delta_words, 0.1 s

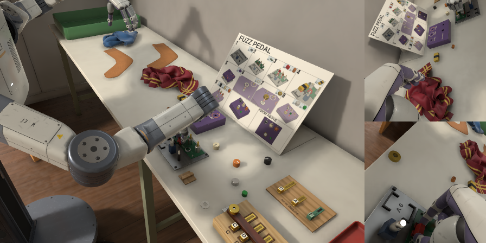R 1 593 708, 3 100 2, -50 0 87, 6, tips 15 31 124, 16 58 125, 7 45 63, -10 43 56, -22 42 51. L -258 365 1170, 0 100 0, -86 0 51, 96, tips 15 12 123, 21 -106 124, 4 -106 125, -13 -107 122, -28 -104 102. Base. Camera 627, 1 60 80, 100 -1 0

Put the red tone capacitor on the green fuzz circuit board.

R right 0 open 1t500498500i500502500m500500500r500499500l500500500 L right 0 B500500500
